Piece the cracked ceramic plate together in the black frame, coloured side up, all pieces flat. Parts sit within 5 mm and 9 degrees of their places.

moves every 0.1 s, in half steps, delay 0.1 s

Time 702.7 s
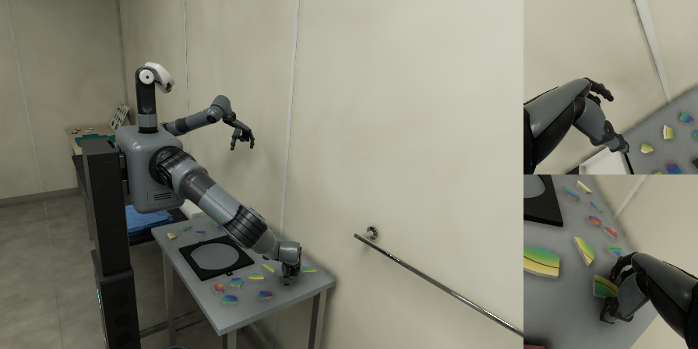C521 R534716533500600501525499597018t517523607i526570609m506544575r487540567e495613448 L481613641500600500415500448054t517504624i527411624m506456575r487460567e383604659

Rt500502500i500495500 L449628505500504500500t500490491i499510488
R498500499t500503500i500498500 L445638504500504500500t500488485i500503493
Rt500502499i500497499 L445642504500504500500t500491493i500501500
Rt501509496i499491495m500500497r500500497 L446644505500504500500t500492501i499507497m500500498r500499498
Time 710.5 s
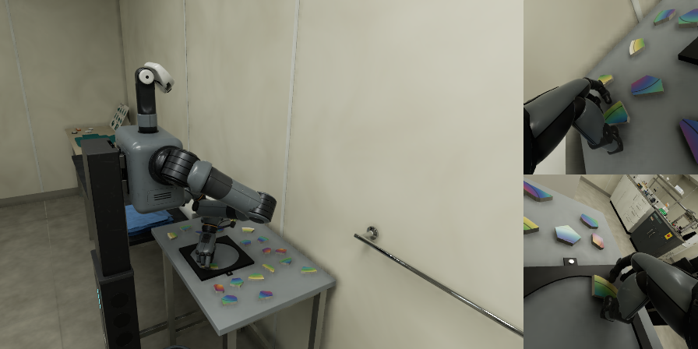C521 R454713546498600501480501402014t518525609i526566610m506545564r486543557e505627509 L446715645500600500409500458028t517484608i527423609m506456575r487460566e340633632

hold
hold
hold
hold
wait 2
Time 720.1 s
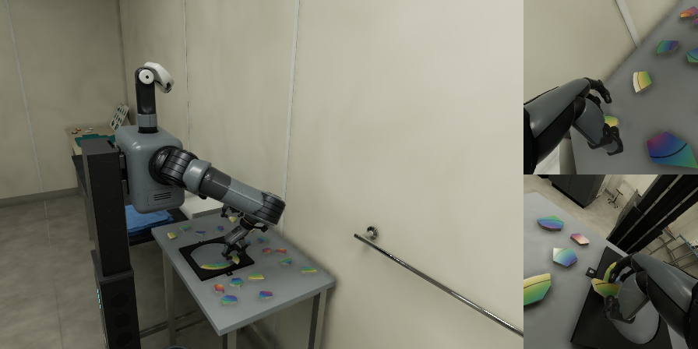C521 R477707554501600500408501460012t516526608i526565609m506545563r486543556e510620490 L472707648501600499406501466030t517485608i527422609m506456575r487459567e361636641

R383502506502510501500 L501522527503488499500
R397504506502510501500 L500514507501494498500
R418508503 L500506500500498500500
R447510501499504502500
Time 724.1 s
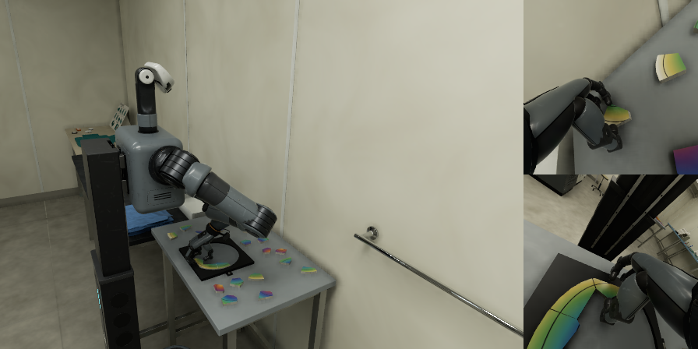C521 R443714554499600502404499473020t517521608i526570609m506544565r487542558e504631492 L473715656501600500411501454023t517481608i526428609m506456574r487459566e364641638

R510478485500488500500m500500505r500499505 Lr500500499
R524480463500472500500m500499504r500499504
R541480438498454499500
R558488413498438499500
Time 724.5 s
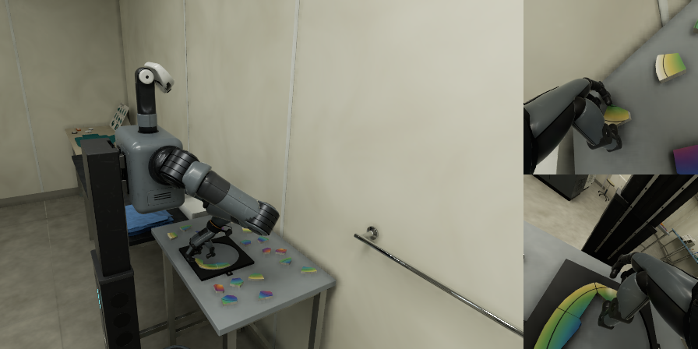C521 R446709550499600502407500463029t517515608i527577609m506544573r487540566e507627490 L472715656501600500411501454022t517481608i526428609m506456572r487459564e364641638

R567496396498424499500m500500501 L500500500
R573500387498418499500e519448472 L500492500
R574500388498418499500 L500484500
R574500388497418498500 L499476494
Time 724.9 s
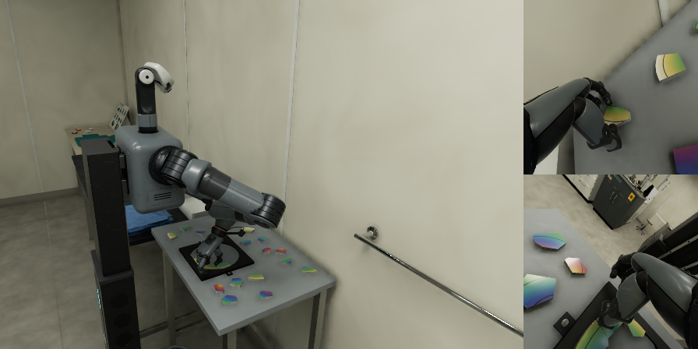C521 R459707529498600502438501422029t517515608i527577609m506544575r487540566e511617484 L472715656501600500411500454022t517480608i526428609m506456571r487459563e364641638

R573502390497420498500 L495472482500498500500t501495499i500506498m500500499
R563510402498428496500 L484468456500496500500
R550520421499442497500 L474470427500496500500t501494499i499507498m500500499r500500499
R533524447498462499500 L464480402500496500500t501493498i499508497m500500499
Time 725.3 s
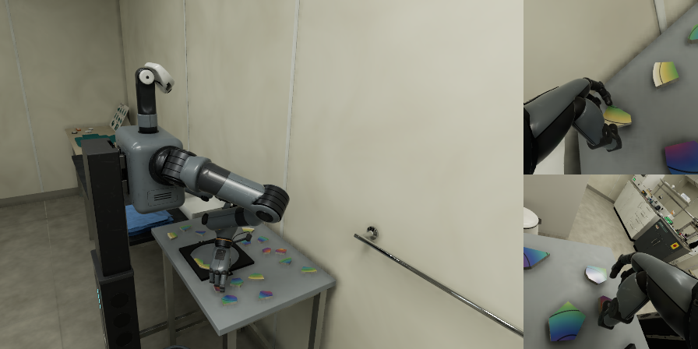C521 R474708507499600501489501401029t517515608i527577609m506544575r487540566e511607474 L471709651501600500412500453022t517480608i526428609m506456571r487459563e361640638

R516524472498482499500 L459490384500494500500
R506514492499492497500 L455496376500492500500t501491498i499509497m500500499r500499499e461524447
L454500374500492500500e466524443
R500500500500500500500 L454502374500494500500t502490497i499511496m500500498r500500498
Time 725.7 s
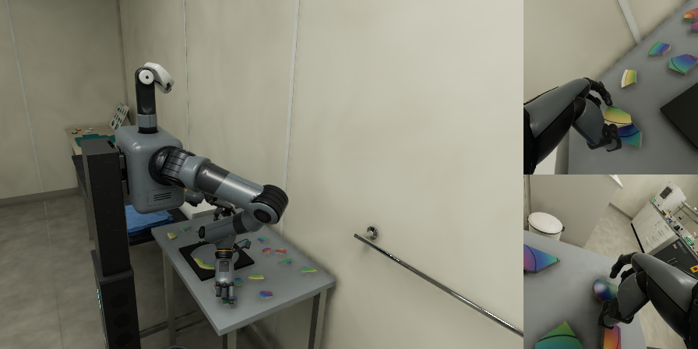C521 R478712500499600501508501400029t517515608i527577609m506544575r487540566e511607471 L462706628501600500414501449022t516480608i526428609m506456570r487459562e352644629

L453502372499494502500
L453500372499492502500t502488497i499512495r500500499
L454500374500492500500e479520431
L456500375500494500500t503487497i499513495m500499499r500499499e481514435
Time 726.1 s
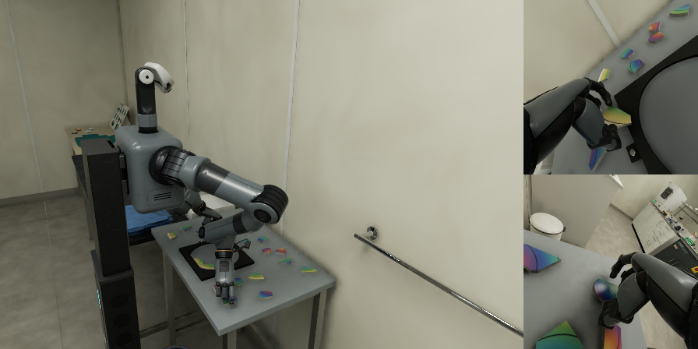C521 R478712500499600501508501400029t517515608i527577609m506544575r487540566e511607471 L452706601501600500417501444022t516480608i526428609m506456568r487459561e344649614

R500500500 L457502377500494500500e482512433
L463504394499494502500t503486496i499514494m500500499
L468508414499496502500t503485495m500500499r500500499
L481510446
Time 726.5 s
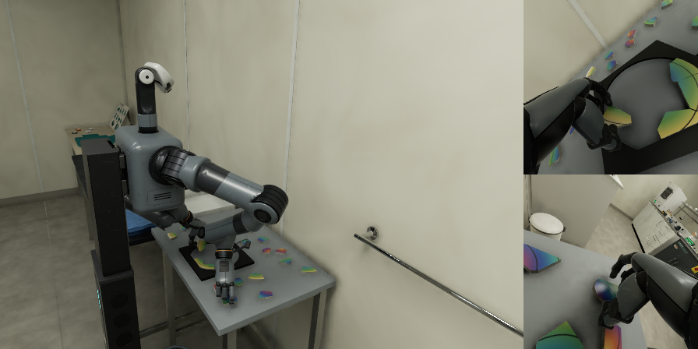C521 R478712500499600501508501400029t517515608i527577609m506544575r487540566e511607471 L443706578501600500420501440022t516481609i526429609m506456567r487458560e341652600

L489510473t503483495i499515493m500500499r500500499
L496508492
Lt504482494i499517492m500500499r500500499
hold
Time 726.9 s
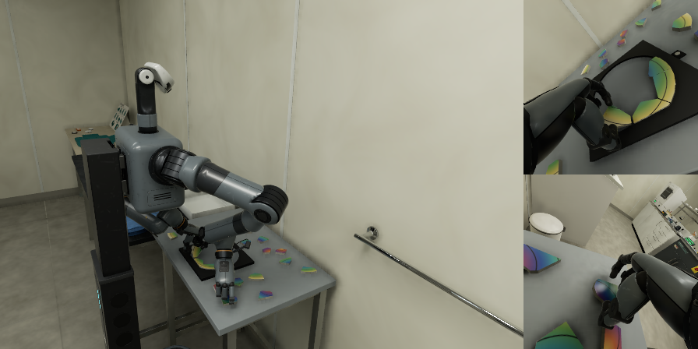C521 R478712500499600501508501400029t517515608i527577609m506544575r487540566e511607471 L439708568501600500421501439022t516480608i526428609m506456566r487458559e340652595

L500498500
Lt504480493i499518491m500500499r500499499
hold
R500500500 L500500500500498500500
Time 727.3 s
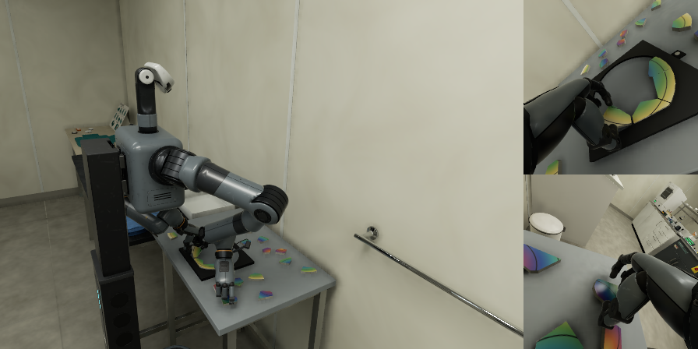C521 R478712500499600501508501400029t517515608i527577609m506544575r487540566e511607471 L439708568501600500421501439022t516480609i526428609m506456565r487458558e340652596

hold
hold
L500500500495500497500
L501500503488498492500i498519491m500499499r500500499
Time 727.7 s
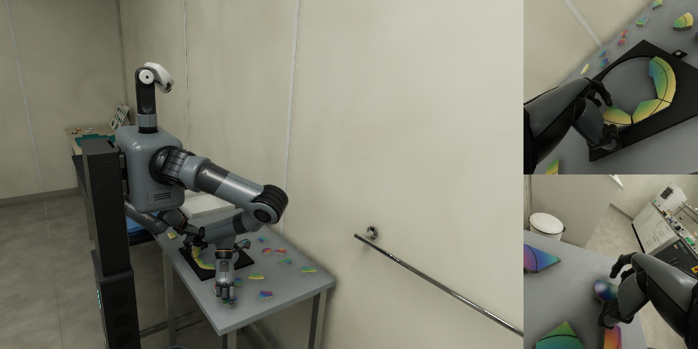C521 R478712500499600501508501400029t517515608i527577609m506544575r487540566e511607471 L439708568501600500421501439022t516480608i526428609m506456565r486457557e340652595

L500502507481496485500
L498504511474496481500
L497508508477496484500
L499510504485498490500
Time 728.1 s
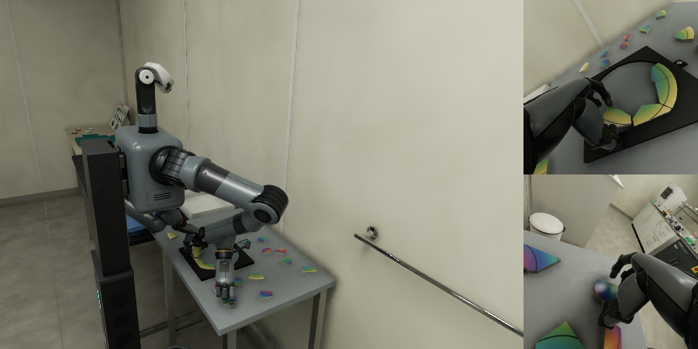C521 R478713500499600501508501400029t517515608i527577609m506544575r487540566e511607471 L440709569510599487422500437022t516480608i526428609m506455564r486457556e336648600

L501512503493498496500e498494513
L500512500
L498512499500498500500
L498512496500496500500
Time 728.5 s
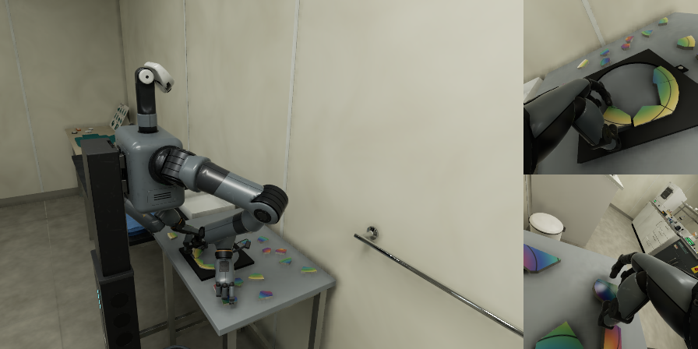C521 R478712500499600501508501400029t517515608i527577609m506544575r487540566e511606471 L440711569515597480423499436022t516480608i526428609m506455564r486457556e335647602

L496508495500494500500
L496502492501492498500
L496502495501494498500
hold
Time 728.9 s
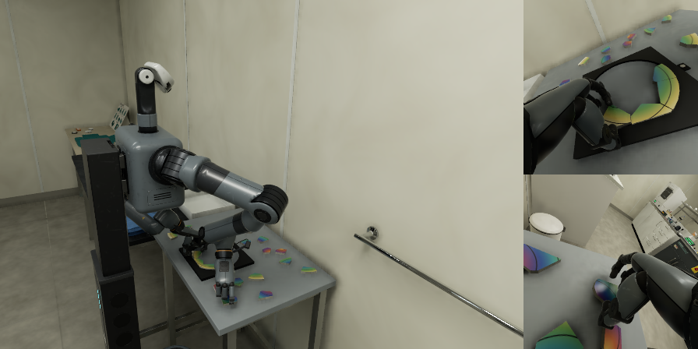C521 R478712500499600501508501400029t517515608i527577609m506544575r487540566e511606471 L439713568516597481426499433022t516480608i526428609m506455564r486457556e334647600

hold
hold
hold
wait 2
R498504499
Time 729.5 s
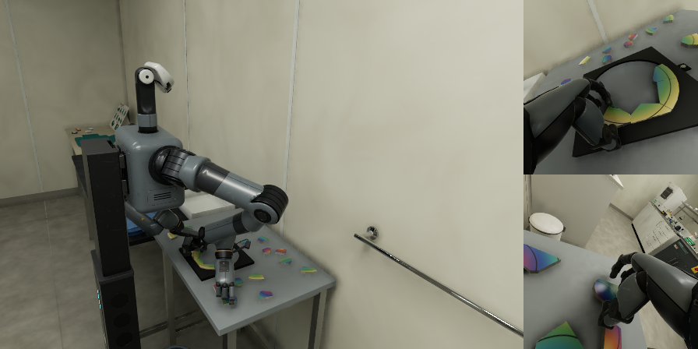C521 R478712500499600501508501400029t517515608i527577609m506544575r487540566e511607471 L439713568516597481427499432022t516480608i526428610m506455564r486457556e334647599

R498508499
R498510499500502500500
R498510499
R498510499
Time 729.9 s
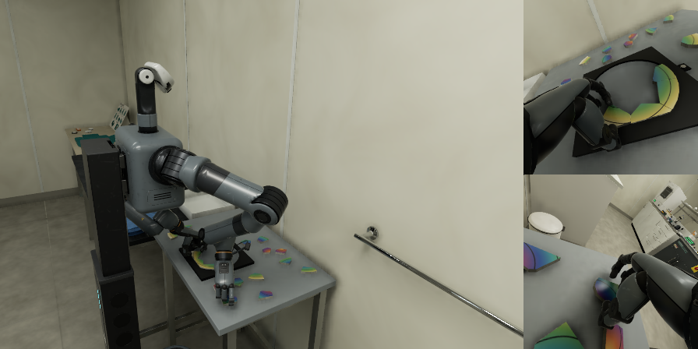C521 R478714499499600500507501400029t517515608i527577609m506544575r487540566e510607471 L439713568516597481427499432022t516480608i526428610m506455564r486457556e334647599

R500508500
Lt505480493
hold
hold
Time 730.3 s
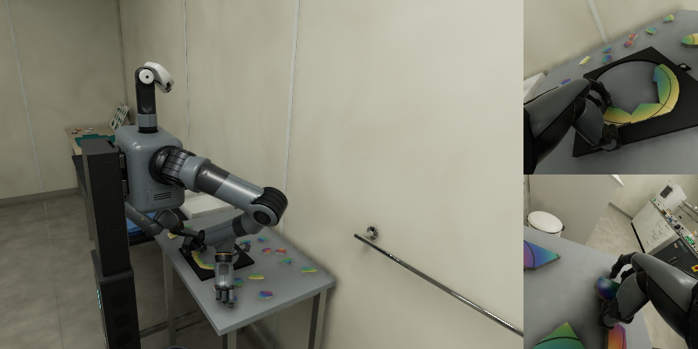C521 R478716499499600501507501400029t517515608i527577609m506544575r487540566e510609472 L439713568516597481427499432022t516480608i526428610m506455564r486457556e334647599

hold
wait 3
Rt500505499i500495500 L500502500t503490498i499510496
R500502500 L500504500t500500501i500501500
Rt500505499i500495500 Lt500501500i500499500
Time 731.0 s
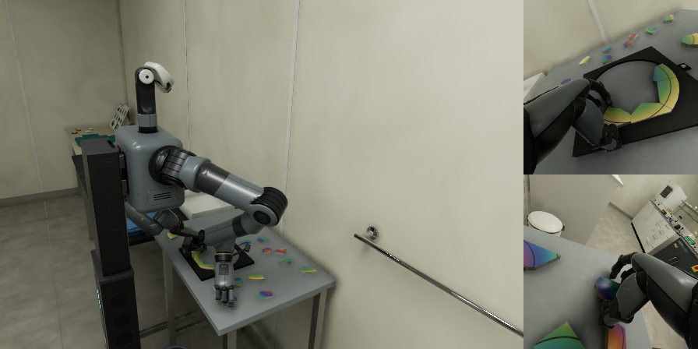C521 R478716499499600501507501400025t518517608i526574609m506544575r487540566e510608472 L439713568516597481427499432022t516480608i526428610m506455564r486457556e334647599

Rt500503500i500496500 Lt499502500i500498500
Rt500501500 Lt499503500i500497500
Rt501508498i500491497m500500497r500500498 L501500498t500503500i500496500
Rt502516496i499485494r500500497 L501492498t501506502i501494500m500501504r500501504
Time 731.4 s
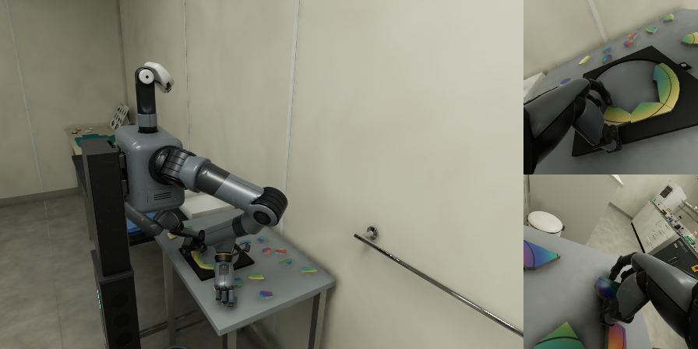C521 R478716499499600501507501400022t517519608i526572609m506544575r487540566e510609472 L439713568516597481427499432026t516483608i526426610m506455564r486457556e334647599

Rt502518495i499483492m500500497 L500482500t501506502i500496500m500502507r500501505
Rt502520494i498481492m500500497r500500497 L498478506500504500500t501502500m500502507r500501505
Rm500500497r500500497 L498480518501510503500m500500506r500501505
Rm500500497 L499480545505526503500t500498499m500499504r500501505
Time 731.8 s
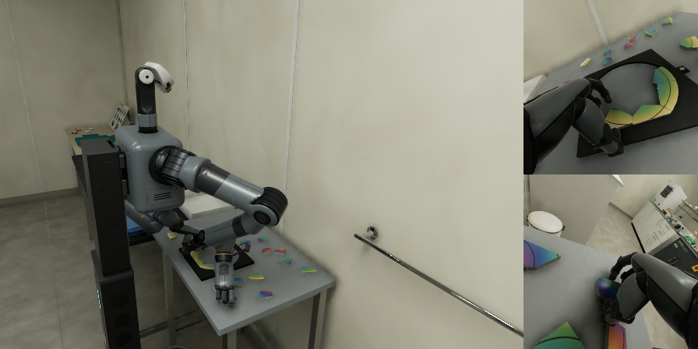C521 R478716499499600501507501400022t515520608i526571609m506544571r487540562e510609472 L439710569516597481425499434032t517488609i527421610m506457571r487459562e333646600

Rm500500497r500500497 L498480575510544507500m500499503r500501504e506458607
L496488603513560506500m500500502e517428648
Rt505520493m500500497r500501497 L495494619516572506500
R500492500 L494498625517578504500
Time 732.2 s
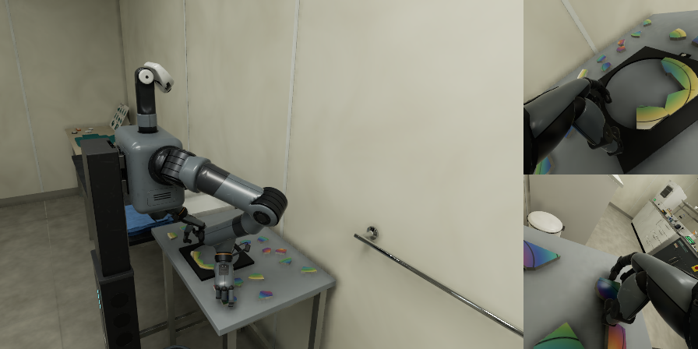C521 R478716499499600501507501400021t514520608i526571609m506544567r487540559e510609472 L438707586506599485407500464031t517486608i527421610m506456575r487460566e335637621

R500484500m500500497 L495498624518576502500
R498478503t506515495i499485493m500501498r500501499 L492508610517566499500
R493476514t505510497i499489495m500501498r500501498 L492516588514552497500
R482472538500502500500i499490495r500501499 L493520558508534498500
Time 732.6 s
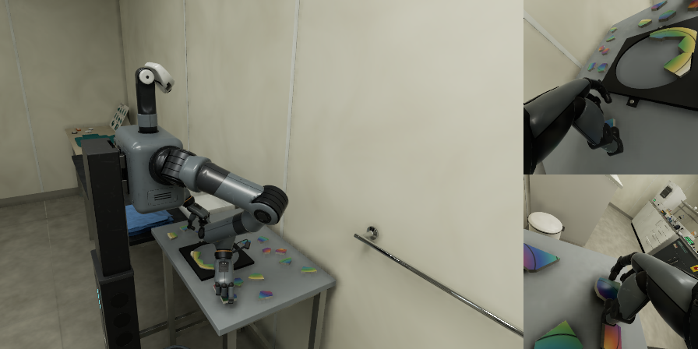C521 R478712500499600501507501400022t516520608i526571610m506545564r487542557e510607471 L436708611500600497401501516031t517486608i527421610m506456575r487460566e343613645

R470474567500506500500t503512497i499488495r500501499 L496520531503516499500
R458482592500508500500t503514496i499486494r500501500 L499514512500506500500
R451490609500508500500t503516495i499485493
R447494616500508500500t503518494i498483492
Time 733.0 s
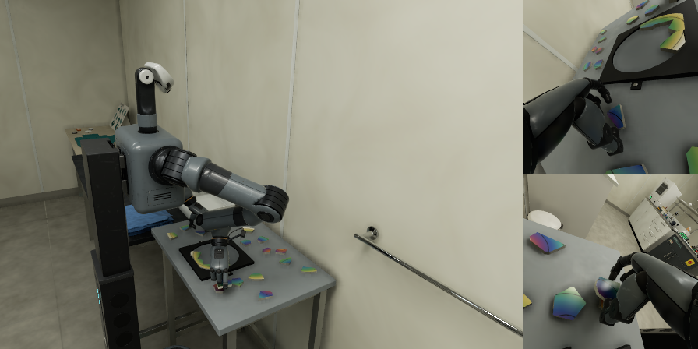C521 R471708516499600501503501400022t517519608i526571610m506545563r486543556e512611481 L436712617501600500404501527031t517486608i527421610m506456575r487460566e347609649

R447498616500510500500t503520493i498481491
R447500616500510500500 L498500499
R449500613500508500500t504520493
R456502598502508501500t505520493
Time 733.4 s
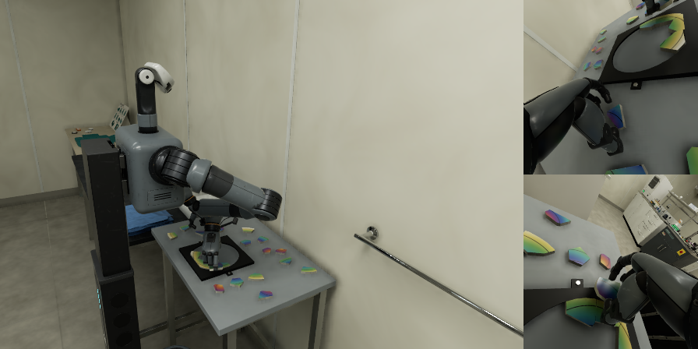C521 R460707541500600500496500400022t516520608i526571610m506545563r486543556e509622503 L436712617501600500404501527031t517486608i527421610m506456575r487460566e347609649

R464506579502506501500
R477508549502504501500
R490508522
R498506506
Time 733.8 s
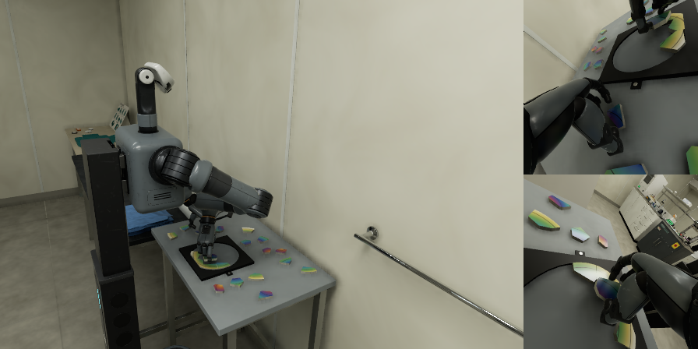C521 R454709555500600500492500400022t516520608i526571610m506545563r486543556e503627517 L436712617501600499404501527031t517486608i527421610m506456575r487460566e347609649

hold
R500500500
hold
hold
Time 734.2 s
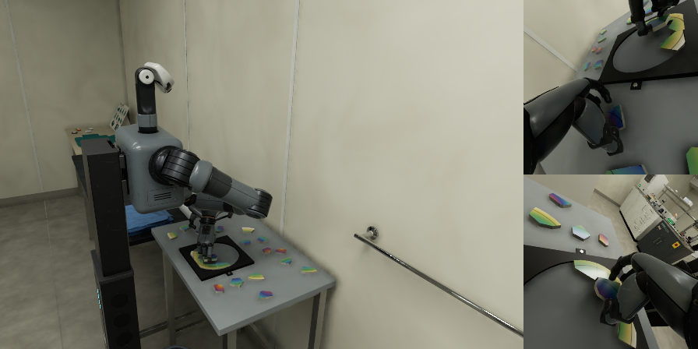C521 R454710556500600500492500400022t516520608i526571610m506545563r486543556e502628518 L436712617501600500404501527031t517486608i527421610m506456575r487460566e347609649

hold
hold
R499500497501504498500 L500504500
R498504499499508497500 L500508500500498500500
R498508499499506497500 L500512500
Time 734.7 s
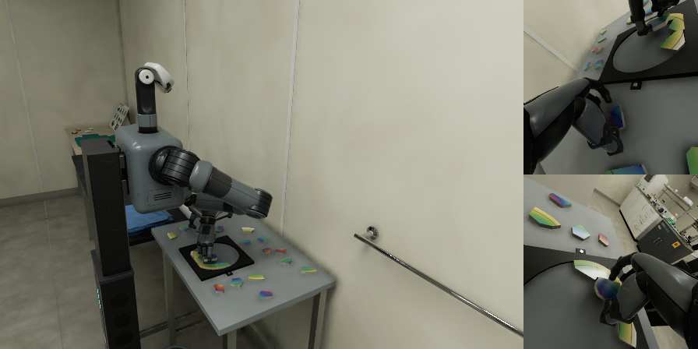C521 R454710556500600501491501400022t516520608i526571610m506545563r486543556e502628518 L436712617501600500404501527031t517486608i527421610m506456575r487460566e347609649

R500510500501504498500 L499512502
R500510500500502500500 L497510501
R501510498 L498508499
R499508497
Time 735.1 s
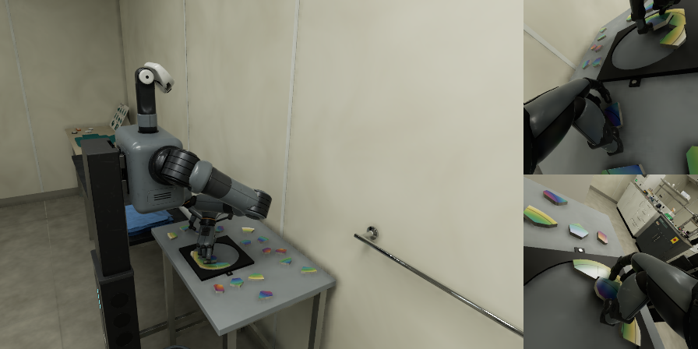C521 R454712556501600501488501401022t516520608i526571610m506545563r486543556e501629518 L436714617501600499404501526031t517486608i527421610m506456575r487460566e347611648

R501506496500502500500 L500502500
R501504491
R502502489
R500500493
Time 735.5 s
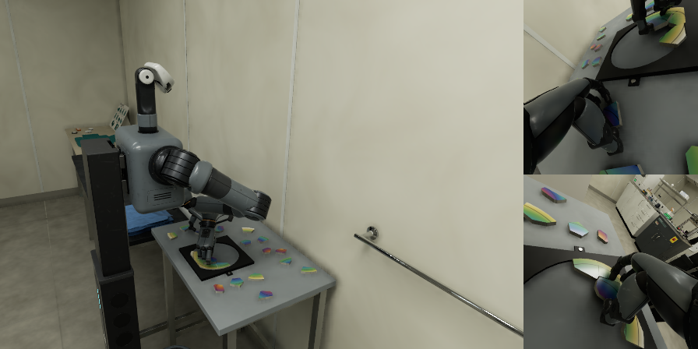C521 R454713555501600500487500401022t516520608i526571610m506545563r486543556e501629517 L436715617501600499404501526031t517486608i527421610m506456575r487460566e347612648

hold
hold
hold
hold
hold
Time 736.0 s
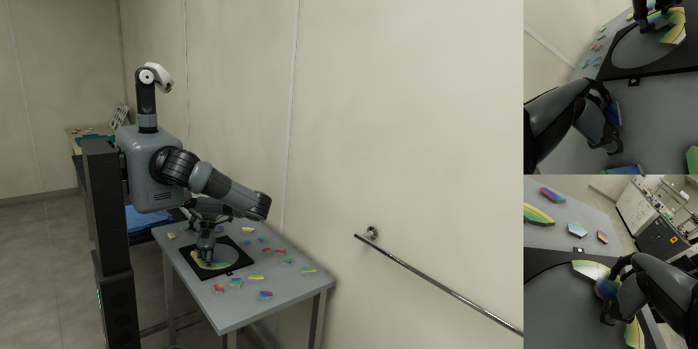C521 R454713554501600500487500401022t516519608i526571610m506545563r486543556e502629516 L436715617501600499404501526031t517486608i527421610m506456575r487460566e347612648

Rt506520493
hold
hold
hold
R501502498t502511497i499490496 L501500498t500495499i499505499
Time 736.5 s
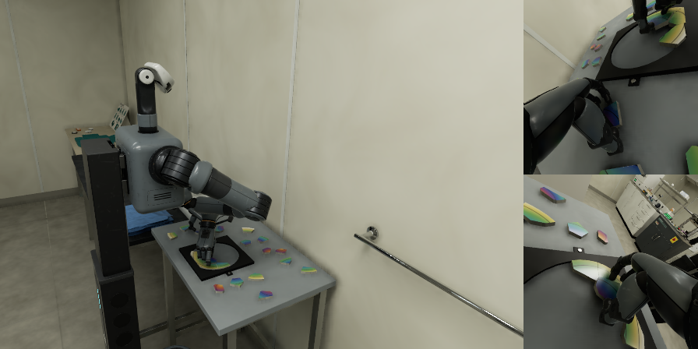C521 R454713554501600500487500401022t517519608i526571610m506545563r486543556e501629516 L436715617501600499404501526031t517486608i527421610m506456575r487460566e347612648

Rt499500500i500499500 L501502498
Rt500499500i500501500
Rt500498500i500502500 Lt500496500i499505500
Rt500497500i500503500 Lt501498499i500503499
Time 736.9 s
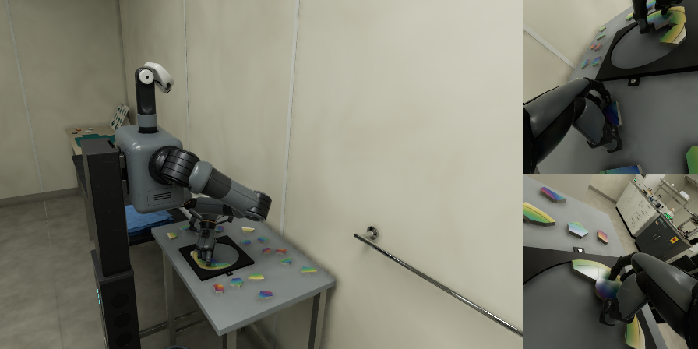C521 R454713554501600500487500401023t517519609i526571610m506545563r486543556e501630516 L436715617501600500404501526025t517482608i527426609m506456575r487460566e347612648

Rt500497500i500504500 Lt501497499i500503499m500500498r500500499
R500492500t500496500i500506500m500499504r500498504 Lt501496499i500504499r500500498
R500484500500502500500t500498500m500498507r500497506 Lm500500497
R504482498500506500500m500498508r500498507 Lr500500498
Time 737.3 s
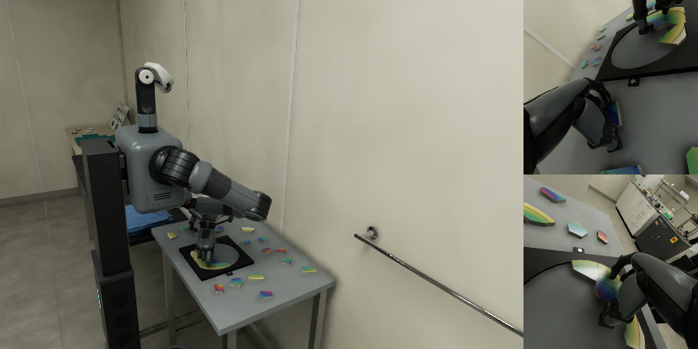C521 R454713554501600500487500401028t517516609i527575610m506545563r486543556e502629516 L436715617501600499404501526024t517482607i526427608m506456574r487460566e347612648

R507482493500512500500m500500506r500499506
R518482483500530500500m500501505r500500504
R530482472500550500500r500500503
R544488462500570500500
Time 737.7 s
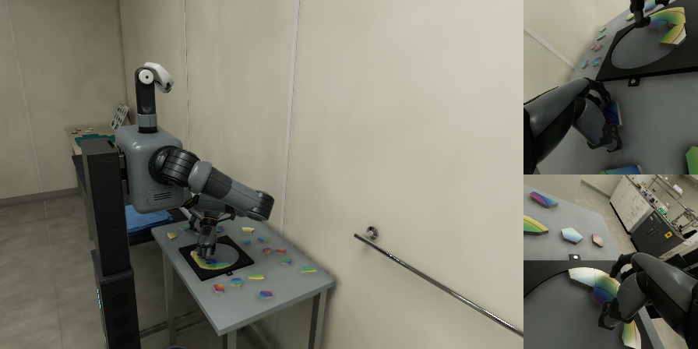C521 R455709553501600500480501402030t517514609i527579610m506543572r487540565e504627512 L436715617501600499404501526023t517481608i526427609m506456572r487460563e347612648

R550494454500582500500 L500500500
R554498452502588501500 L500492500
R555500450502590501500 L501484498
R555502450501592503500e494458379 L504476493500498500500t500495499i500505498
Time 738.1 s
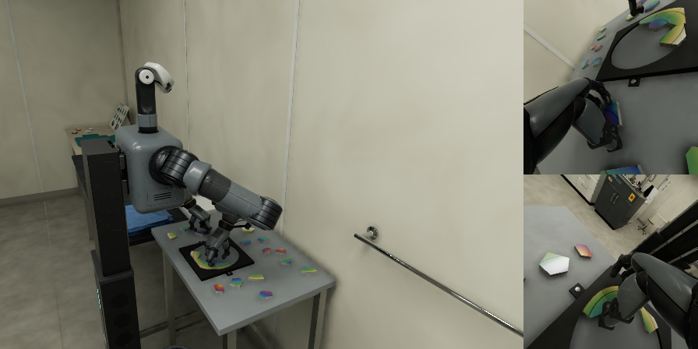C521 R465707543501600500427501432031t517514609i527579610m506544575r487540567e509623488 L436714617501600499404501526023t517481608i526427609m506456572r487460563e347611648

R553502449501590503500 L509472482500496500500
R554502452500590500500 L522470459500490500500t500494499i499507498m500500499r500499499
R551506452500586500500 L538470432500482500500e510542492
R545514458502576501500 L554480404501476498500t501493498i500508497m500500498e523584479
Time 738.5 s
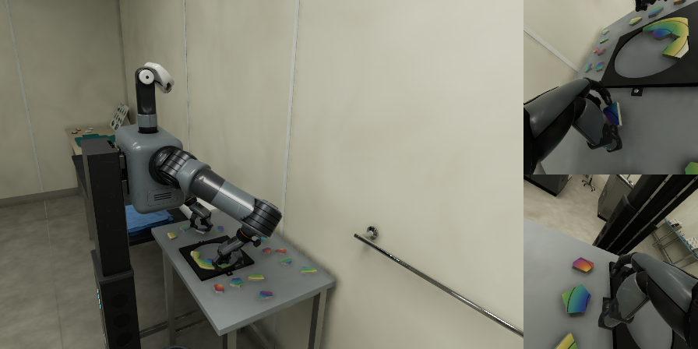C521 R477707533500600499400500494031t517514609i527579610m506544575r487540567e505614463 L438709613500600499403501523023t517481608i526427609m506456571r487459563e347610648

R538520465503560499500 L565490387501472498500t501492498i499509497r500500499e534622460
R524522478501538498500 L568496380500470500500e547642437
R512518489500520500500 L568500380500470500500t501490498i499510497m500500499r500500499e560640417
R505512496 L568500380500470500500e571628401
